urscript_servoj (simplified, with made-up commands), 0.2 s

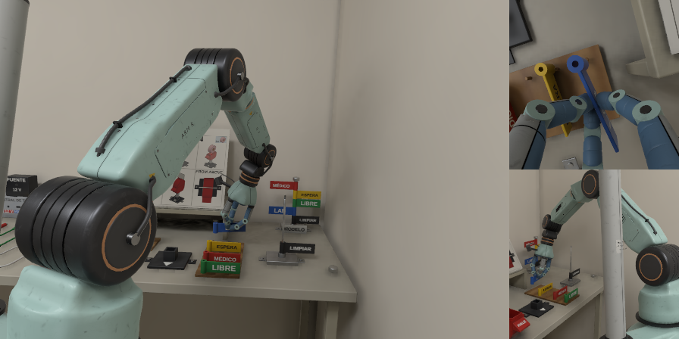R joints -13 38 80 21 57 15, 516 213 73, -12 32 -94, 96 -22 -20, 0, tips 0 -7 145, 8 5 146, -6 1 144. Torso joints 221. Base. Camera -239 -379 407, 82 55 -16, 56 -83 4
servoj([-0.2308, 0.6546, 1.4044, 0.3658, 0.9937, 0.2689])
rq_move(255)
set_thumb([0.000, -0.007, 0.145])
set_index([0.008, 0.005, 0.146])
set_middle([-0.006, 0.001, 0.144])
set_torso([0.221])
set_base([0.000, 0.000, 0.0000])

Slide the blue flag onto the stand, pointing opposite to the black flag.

servoj([-0.2171, 0.5833, 1.4852, 0.3820, 0.9088, -0.0343])
rq_move(218)
set_thumb([0.000, 0.012, 0.133])
set_index([-0.019, -0.012, 0.124])
set_middle([0.019, -0.011, 0.124])
